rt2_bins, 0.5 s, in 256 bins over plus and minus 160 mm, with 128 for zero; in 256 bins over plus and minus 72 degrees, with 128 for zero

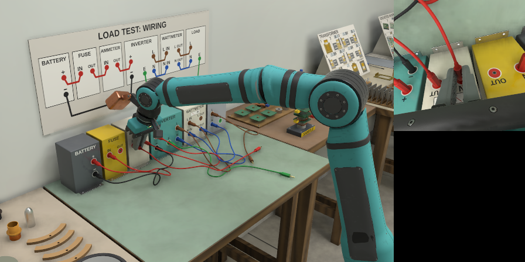R 856 -69 98, 38 -12 -92, 30 96 0, 11. Camera 106 1005 742, 40 -82 -42, -90 -44 0

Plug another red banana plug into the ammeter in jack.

0 137 125 129 128 128 128 255
